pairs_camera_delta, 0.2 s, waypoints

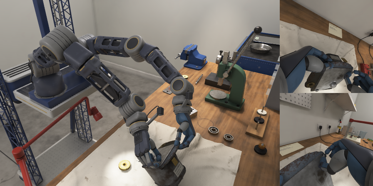R 59 223 685, 59 80 5, -32 29 -90, 6, tips 15 26 91, 15 53 92, 5 37 62, -8 34 55. L 130 174 746, -58 65 -49, -70 -71 -10, 0, tips 14 -34 104, 18 -45 105, 5 -46 105, -9 -46 102. Camera 704, -1 -84 -54

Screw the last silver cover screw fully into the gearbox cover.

R: position x=+0 y=+0 z=-1 rotation rx=+0.0 ry=+0.3 rz=+0.0 grip=-6 thumb thumb_x=+0 thumb_y=+4 thumb_z=+0 index index_x=+0 index_y=-5 index_z=+0 middle middle_x=+0 middle_y=+0 middle_z=-1 ring ring_x=+0 ring_y=+0 ring_z=-1 | L: position x=-3 y=+6 z=+2 rotation rx=+0.6 ry=+0.0 rz=+0.2 thumb thumb_x=+5 thumb_y=-39 thumb_z=-26 index index_x=-2 index_y=+19 index_z=-10 middle middle_x=+0 middle_y=+11 middle_z=-6 ring ring_x=+0 ring_y=+5 ring_z=-2
